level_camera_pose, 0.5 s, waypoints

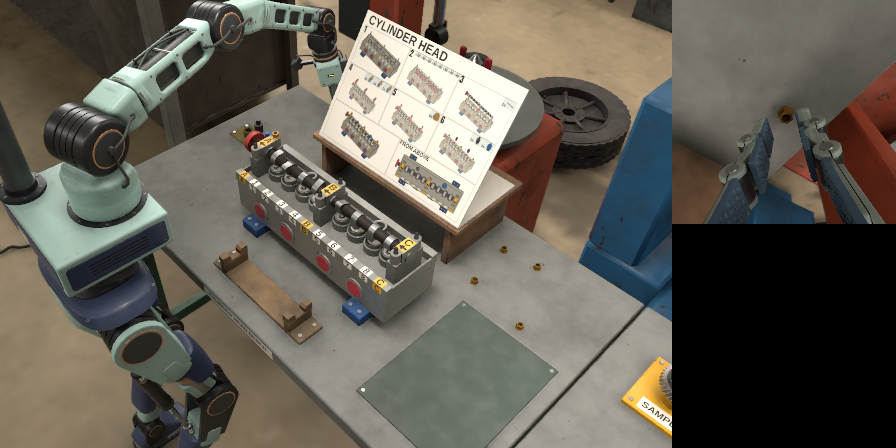R 12 1066 1487, 20 98 2, -12 1 99, 26. Base. Camera 1120, 0 71 70, 100 0 0
R503767622520598502488501599026 B500500500

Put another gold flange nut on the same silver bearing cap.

R505774622521598503487500599026
